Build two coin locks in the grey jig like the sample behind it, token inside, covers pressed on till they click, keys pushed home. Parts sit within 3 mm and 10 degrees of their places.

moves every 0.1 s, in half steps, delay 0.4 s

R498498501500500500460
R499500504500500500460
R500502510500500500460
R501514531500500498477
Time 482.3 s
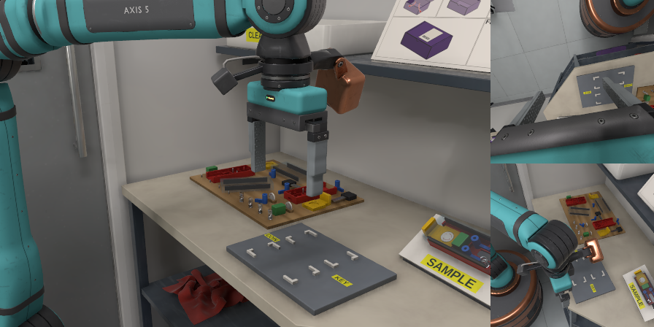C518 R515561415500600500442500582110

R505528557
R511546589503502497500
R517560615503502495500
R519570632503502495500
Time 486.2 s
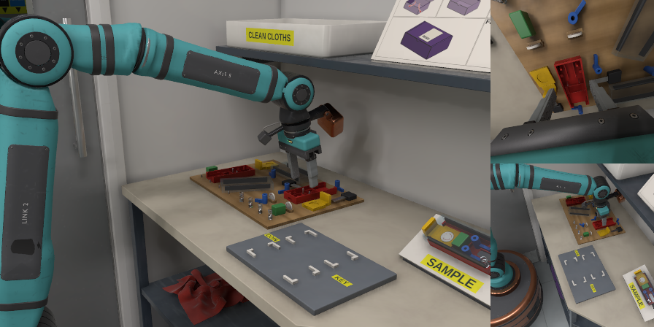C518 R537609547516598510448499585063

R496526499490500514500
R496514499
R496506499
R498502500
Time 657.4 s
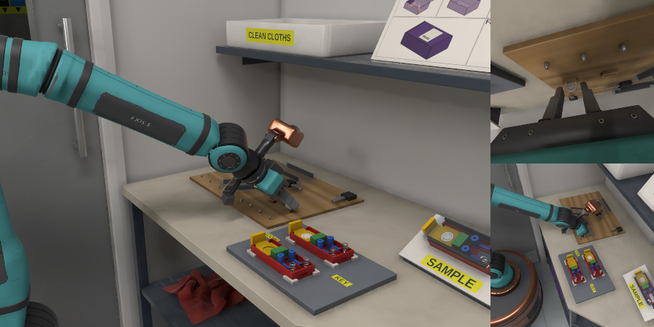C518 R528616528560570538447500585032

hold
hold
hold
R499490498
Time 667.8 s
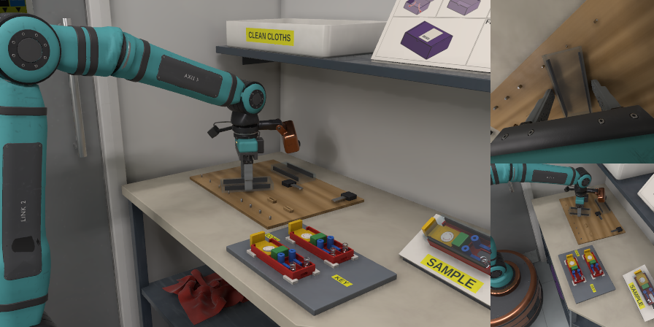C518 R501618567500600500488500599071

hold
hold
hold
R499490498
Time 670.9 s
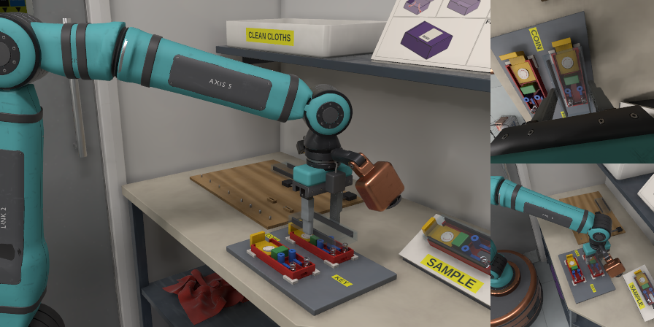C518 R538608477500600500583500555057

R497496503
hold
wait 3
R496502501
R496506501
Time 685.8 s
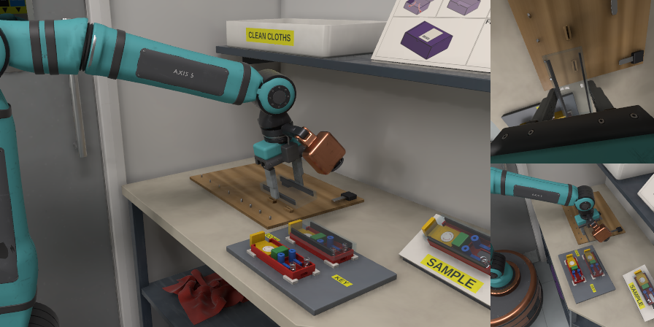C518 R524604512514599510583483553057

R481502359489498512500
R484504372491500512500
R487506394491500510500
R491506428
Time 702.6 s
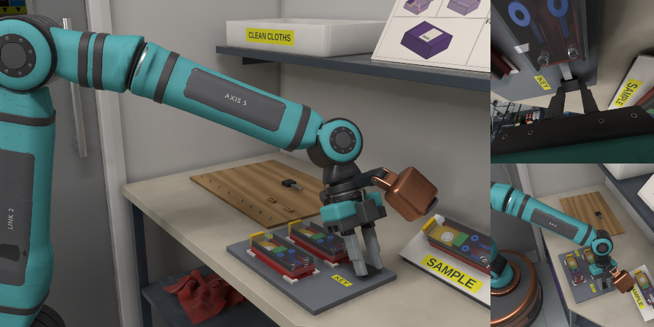C518 R556616450525590463583500556028

hold
R498496500
R501494496
R501492494
R502492492
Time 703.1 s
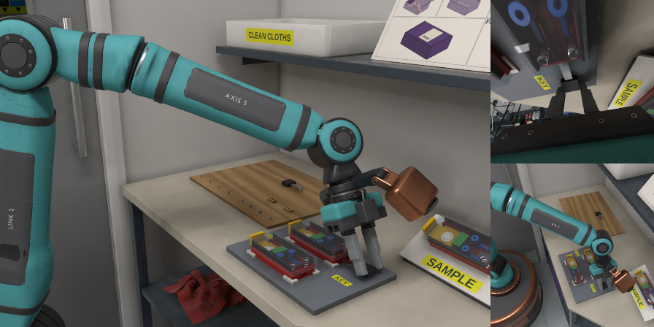C518 R556616450525590464583500556028

hold
hold
hold
hold
R498500500505500503500
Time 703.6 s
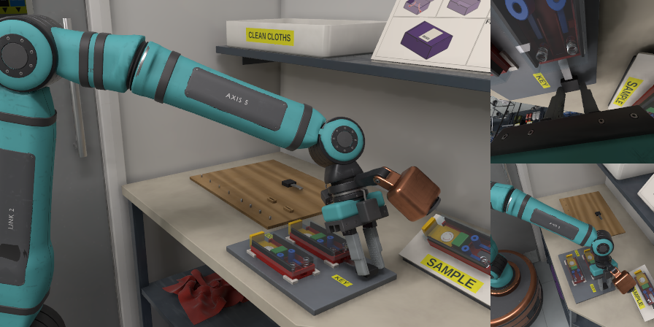C518 R557615449524590464583500556028

R498502500511500507500
R498504500513502507500
R498504500513502507500
R498504501
R497502503
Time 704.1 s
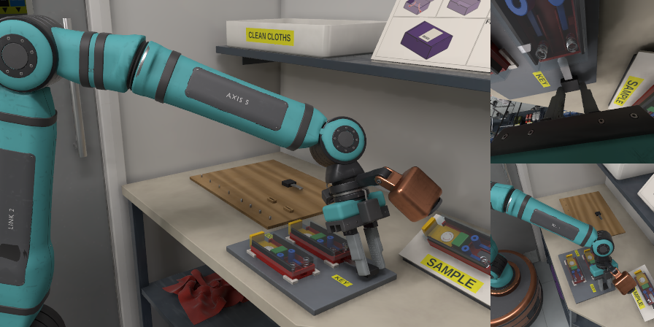C518 R557616449523591467583500556028

R494500507
R491498510
R489498510
R489498512
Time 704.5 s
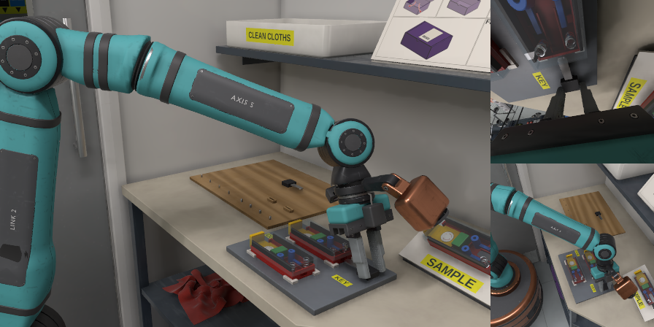C518 R557617449519594472583500556028

R489498512
R489498512
R491498512
R491498512
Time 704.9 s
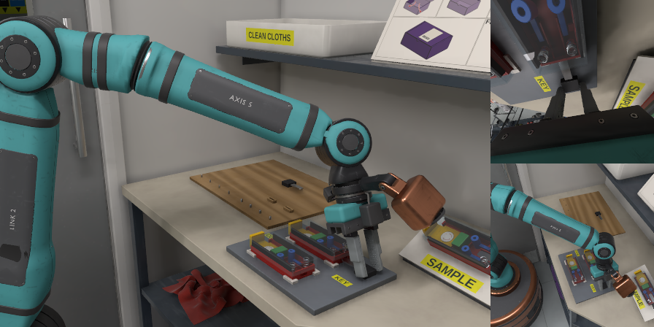C518 R556617451520594471583500556028

R491498512
R489498512
R489498512
R491498512
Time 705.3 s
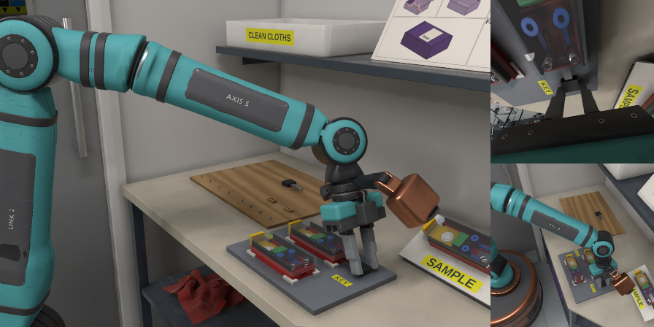C518 R554617453519594471583500556028

R491498512
R491498512
R489498512
R489498512
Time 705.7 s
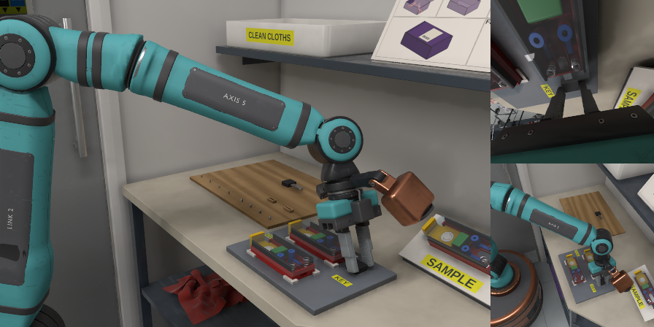C518 R553617455520594471583500555028

R491498512
R491498510
hold
R495498505
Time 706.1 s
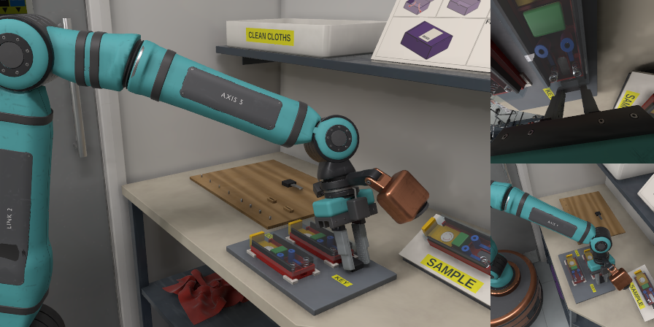C518 R551617457520594471583500556028

hold
hold
hold
R498498500502500500510
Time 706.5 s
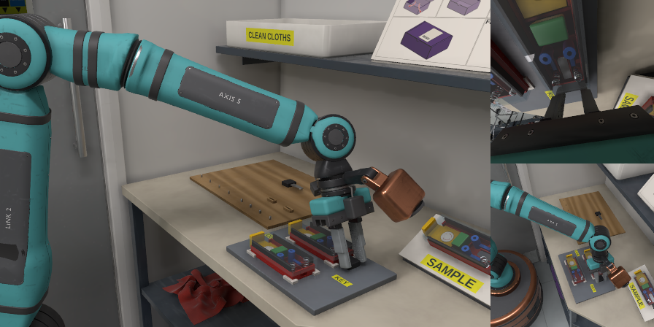C518 R550617458519594471583500556028

R498498500502500500509
hold
hold
R498492501
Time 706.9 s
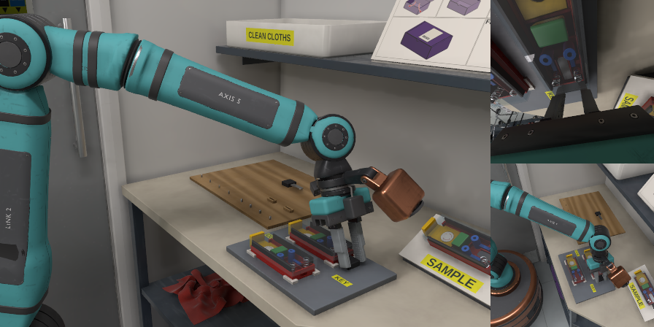C518 R550617459519594472583500555038

R498484501
R498468501
R498450500
R496442507
R497452522500500500500
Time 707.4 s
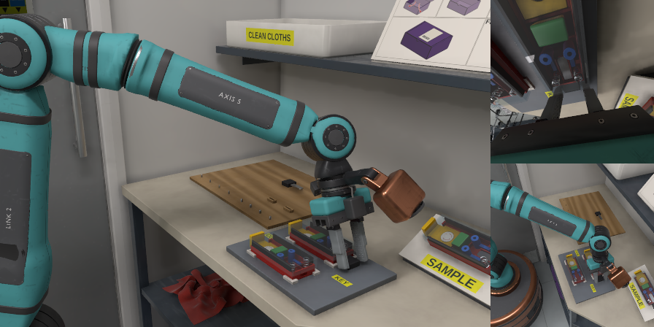C518 R550617459519594472583500555037

R494470550501500502500
R495486585505500503500
R492494615509500506504
R489498637511500507500
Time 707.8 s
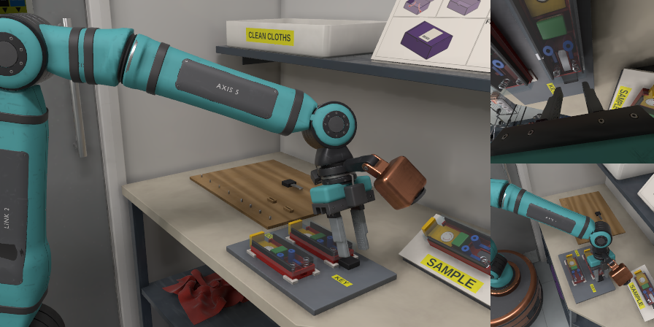C518 R550609459519594472583499555037

R486500647511502507500
R484500650511502507500
R482504650511500507500
R478508647513500507500
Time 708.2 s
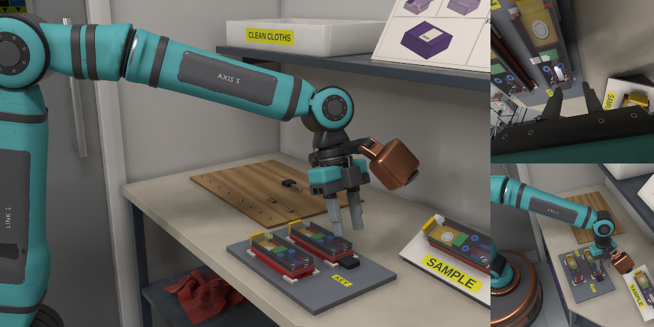C518 R550606475517595475583500555042

R477512645513500507500
R471516643513500507500
R468522640511500507500
R466522640513500507500
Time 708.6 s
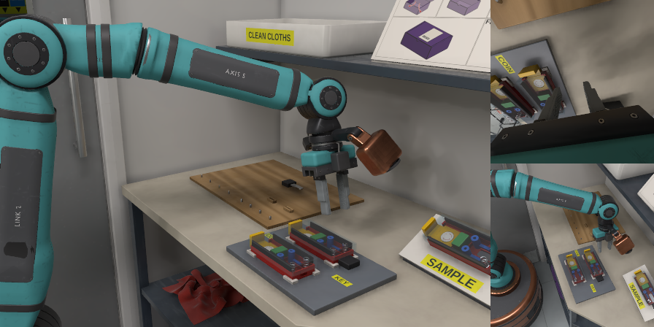C518 R547607502513597481584500555041

R463520635513500507500
R459516634513500507500
R455512631513500507500
R454506629513500507500
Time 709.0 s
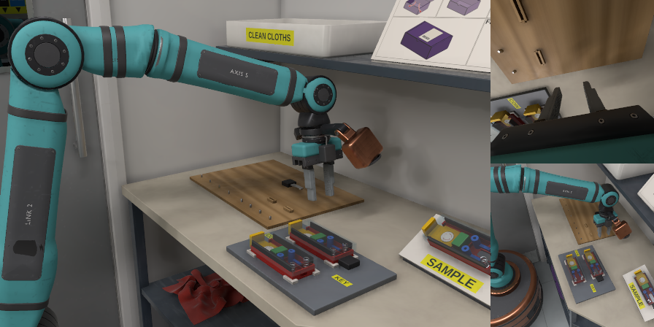C518 R543611528508599487584500555041

R456502619511500507500
R462502604509500506500
R471504577507500506500
R480502547
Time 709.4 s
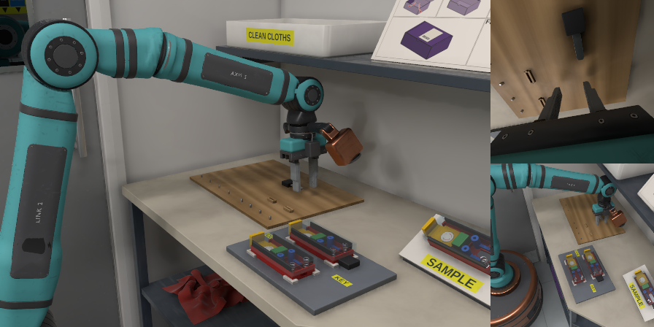C518 R536614552504600494584500555041

R490500522
hold
R498500501502502500500
hold
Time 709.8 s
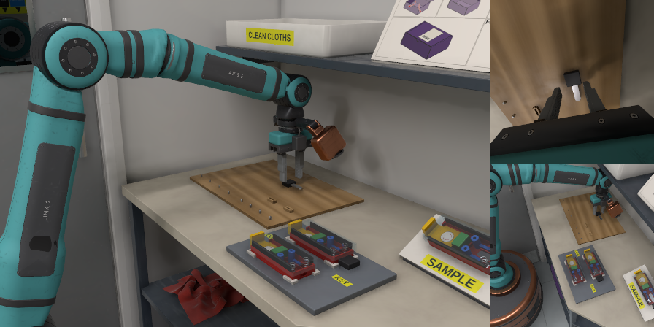C518 R530615570501600499584500555041

R499498498
hold
hold
hold
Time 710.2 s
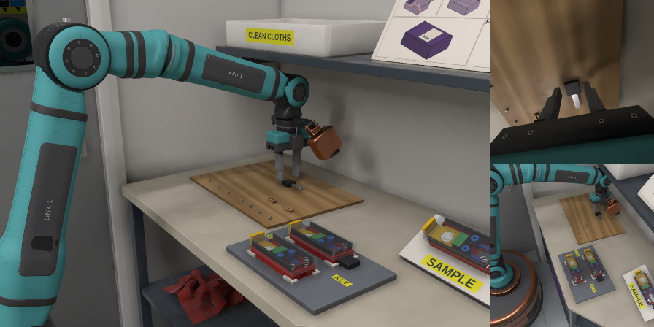C518 R529615571500600500584500554041

R500498498
hold
hold
R499498498
hold
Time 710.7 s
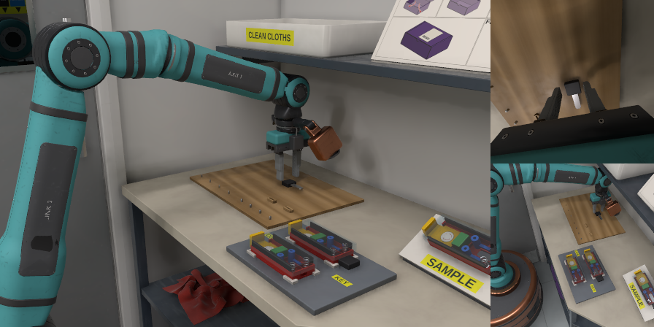C518 R529615571500600500584500554041

hold
R498500500500498500500
R498504500
R498508500
R498512500
R500514500
R500512500
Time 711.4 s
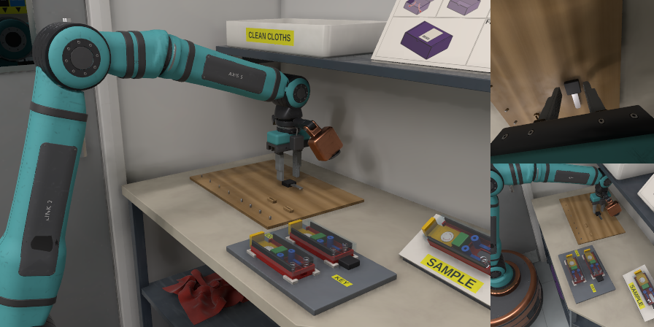C518 R529615571500600500584500555041

R500508500
hold
R498500500
R499498498500500500481
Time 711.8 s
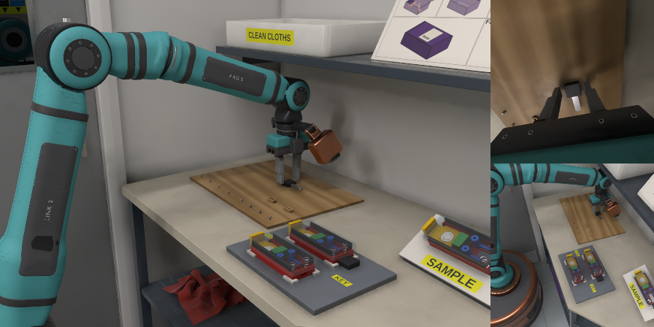C518 R529618571500600500584500555041

hold
R499498498
R498498500
hold
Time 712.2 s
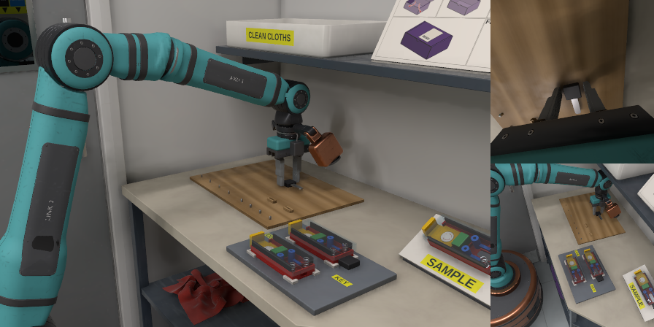C518 R529619571500600500584500555041

R498498500500500500492
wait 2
R498492500499500498500
R498486500494500492500
R498474500483500484500
R498464500473498475500
R498466501473490475500
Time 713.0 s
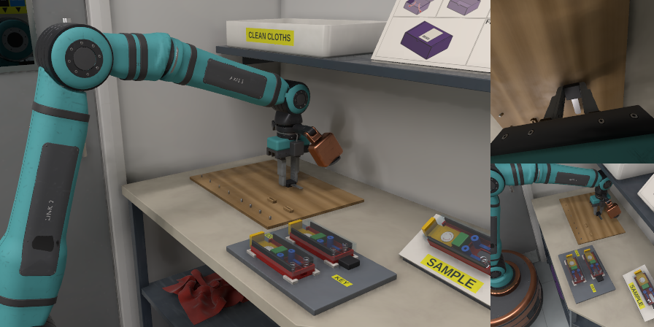C518 R529619571500600499584500555028

R498476501476478482500
R498488500481458493500
R499494498484440504500
R499496498485424513500
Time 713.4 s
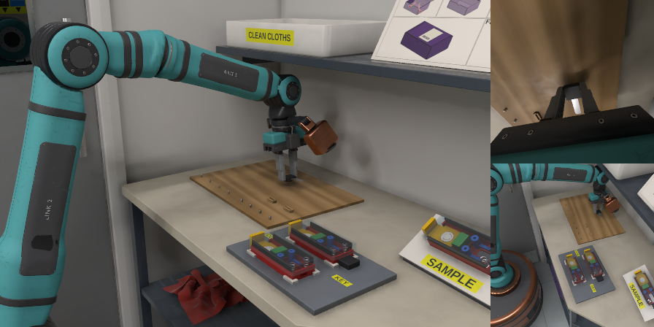C518 R529614571513598487582497557028

R499496498486416517500
R500496500486414517500
R499496498486412517500
R499496498484412517500
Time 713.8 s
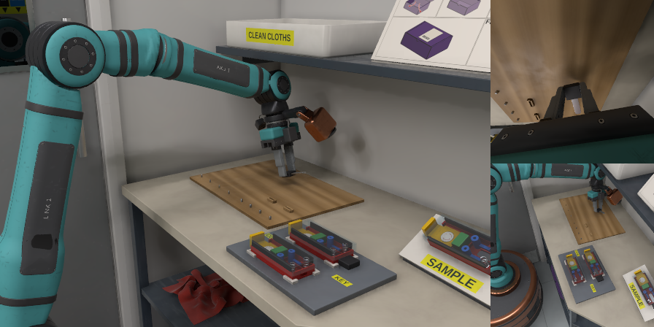C518 R529613571518596481559505581028

R499496496484412517500
R501496488484412517500
R500496473486412517500
R502494443486412517500
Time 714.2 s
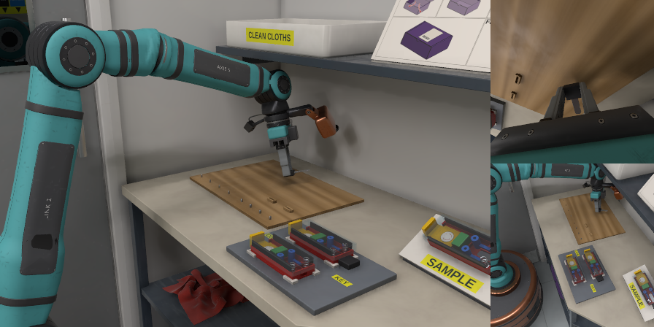C518 R529612571518597481506518598028

R503492414486412517500
R505490386484410517500
R507486370484410517500
R507484362482410516500
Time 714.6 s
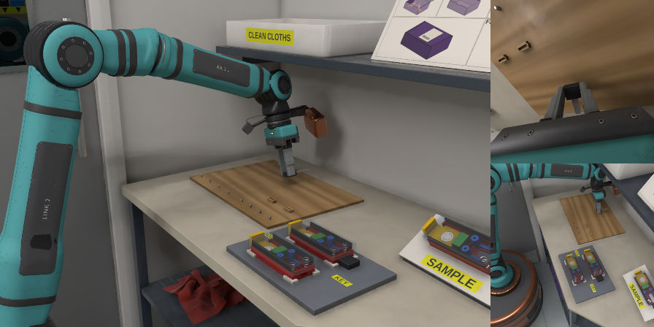C518 R529612567518597481451525584028

R505484361482412516500
R505484361481412518500
R507482362481412518500
R507480362483412518500
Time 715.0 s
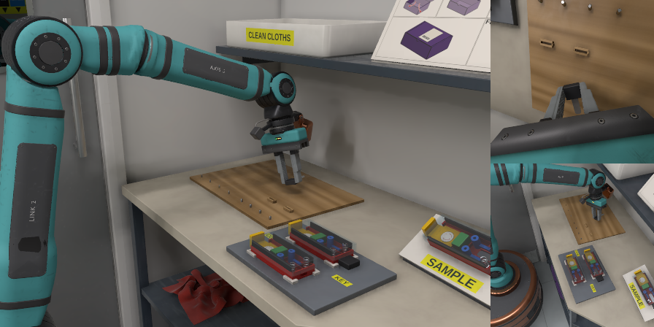C518 R530610545518597482412524541028

R507482362484416517500
R505482361485426513500
R507484362487442509500
R505486361492462508500
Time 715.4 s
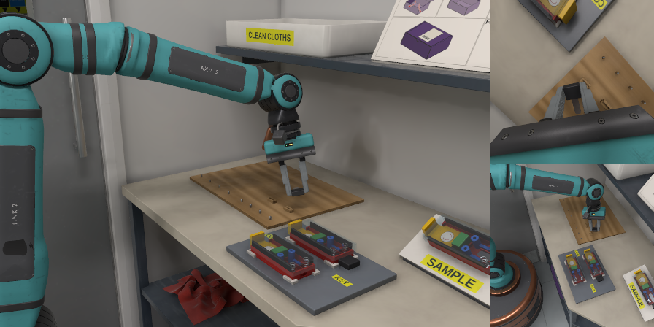C518 R532608520518597482402515485028

R507490362498480508500
R507494362504494507500
R507498362508500510500
R508502360512500511500
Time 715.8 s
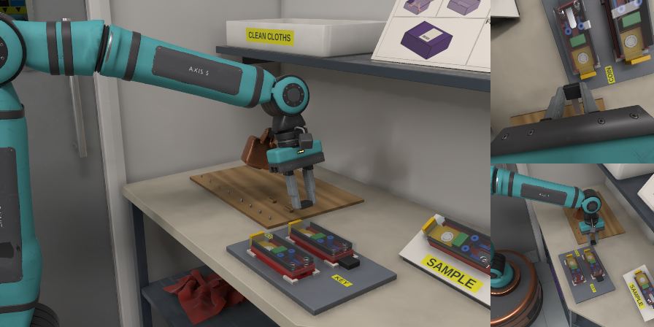C518 R533605495518597482415506448028

R510504360513500514500
R507504362513502514500
R506504366513502515500
R505506380513502514500
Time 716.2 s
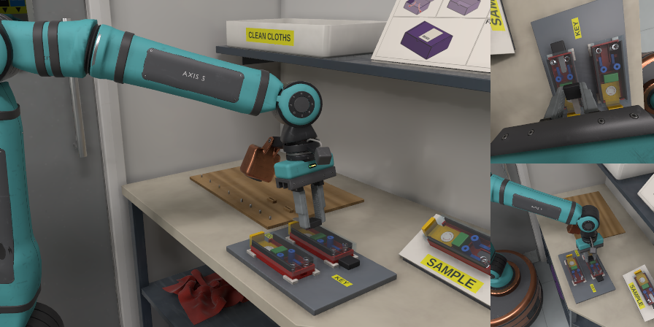C518 R534605470513598488417504445028

R506506401510500511500
R504506433506502508500
R501506461
R499516485
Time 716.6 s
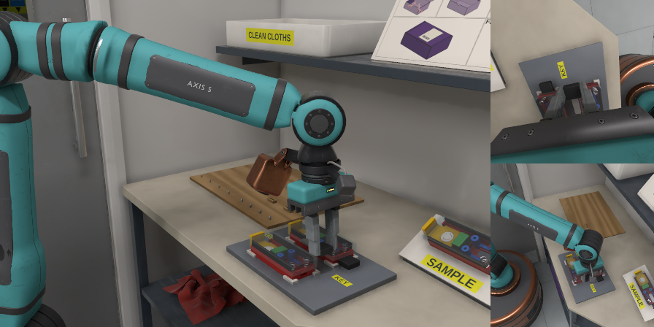C518 R535606445504600497417502445028

R499526496500500500500
R498534500
R498534500
R498526501
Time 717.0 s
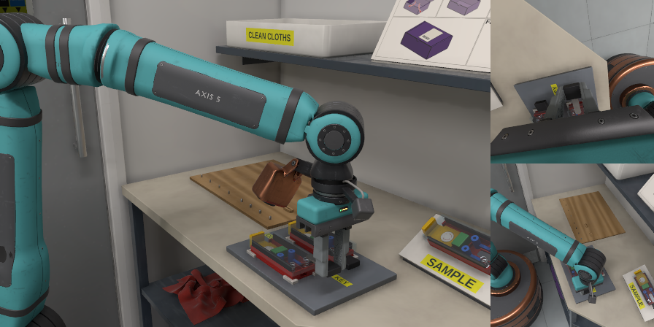C518 R536608436500600500416500446028

R498516501
R498506501500498500500
hold
hold
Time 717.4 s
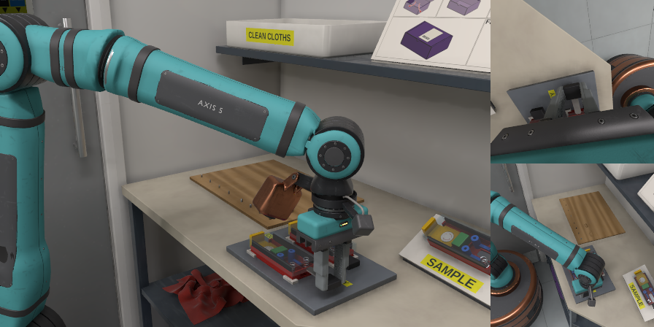C518 R536615436500600500416500445028

hold
hold
hold
R495498503
hold
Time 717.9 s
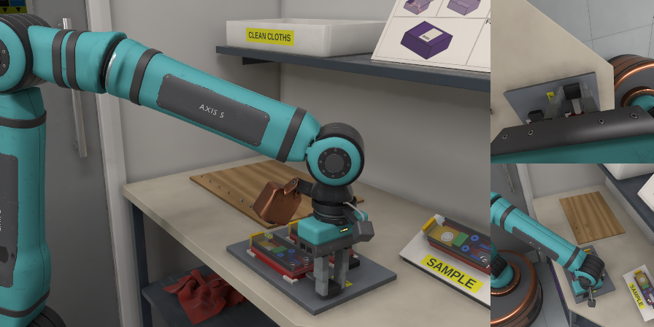C518 R536616436500600500417500445028

hold
hold
R498496500
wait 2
R498502501
R498506501
R498508501
R495506503
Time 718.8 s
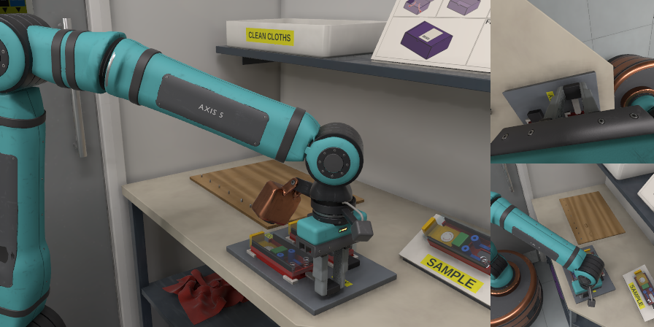C518 R536616436500600500417500445028

R494502507
R491500510
R491498510
R489498510
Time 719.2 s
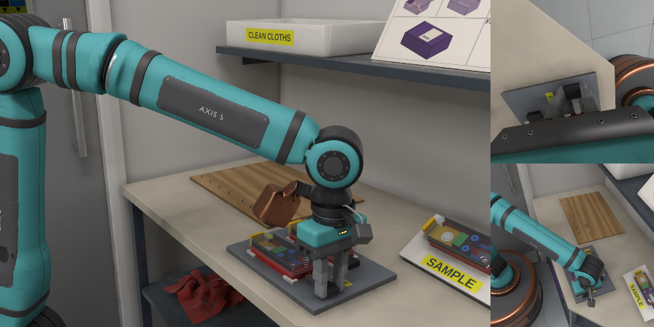C518 R536618437500600500417500445028

R489498512
R489498512
R491498512
R491498510
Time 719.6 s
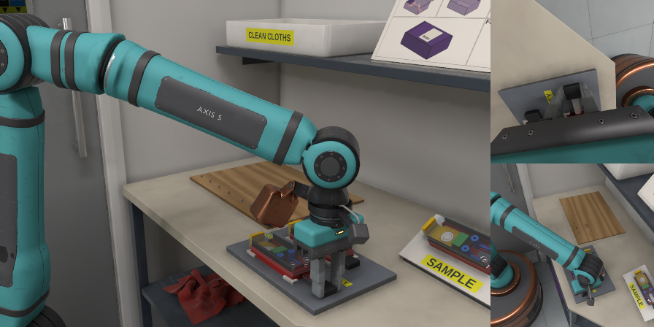C518 R535618438500600500417500445028

R491498510
R491498512
R491498512
R489498512
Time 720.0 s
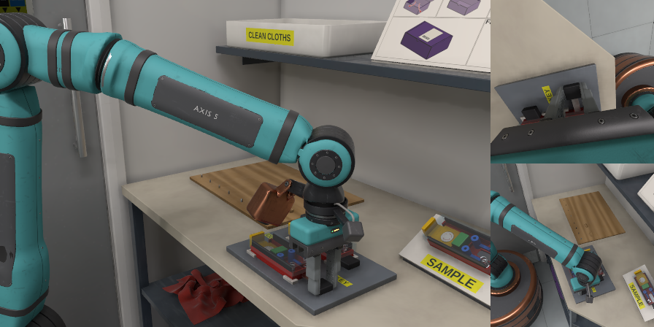C518 R533618440500600500417500445028

R489498512
R489498512
R491498512
R491498512
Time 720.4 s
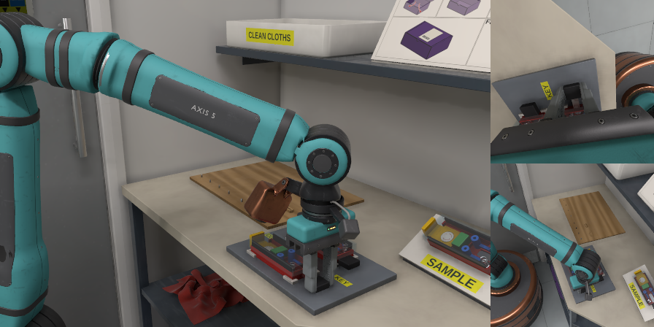C518 R532618442500600500417500445028

R491498512
R489498510
R489498510
R491498510
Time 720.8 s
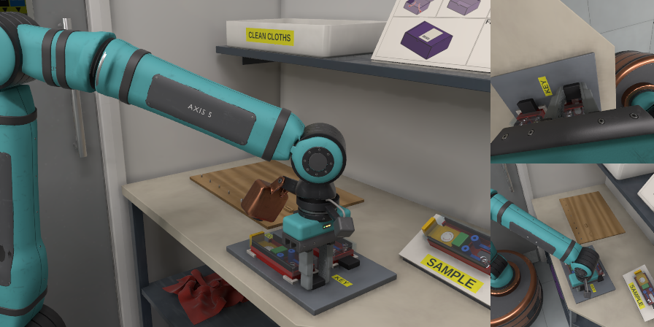C518 R531618444500600500417500445028

hold
hold
hold
R498498501500500500510
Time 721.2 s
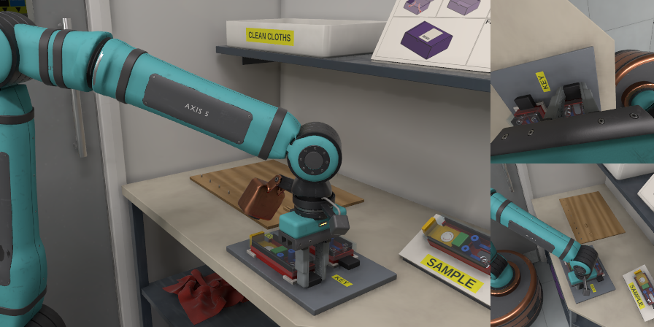C518 R529618446500600500417500445028

R498498501500500500509
hold
hold
R496494501
R496488501
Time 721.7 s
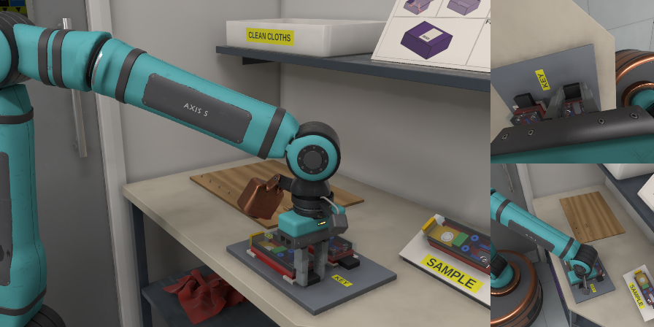C518 R529618447500600500417500445038

R498478501
R498458501
R498440500
R496432499
R494432499
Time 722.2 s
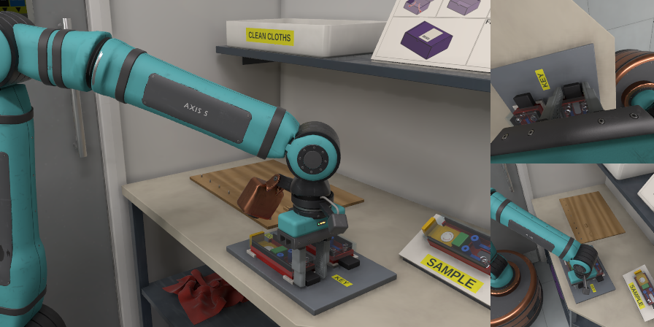C518 R529617447500600500417500445037

R492426500
R492416500500502500522
R489412501
R489418501
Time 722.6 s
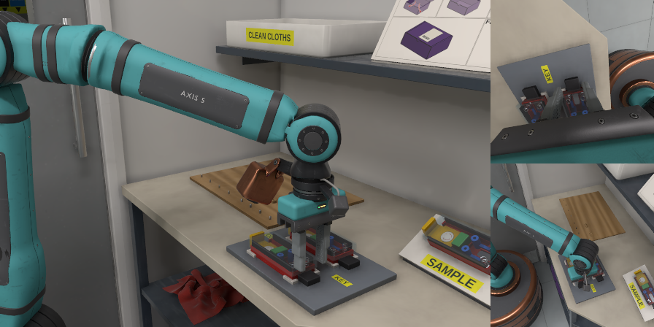C518 R529607447500600500417500445037

R492440500
R494462501
hold
hold
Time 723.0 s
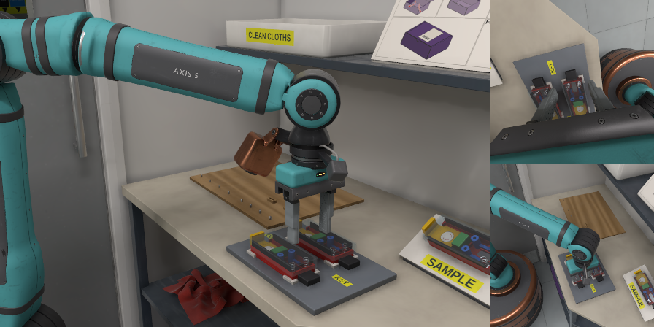C518 R528593447500600500416500445059

hold
hold
hold
hold
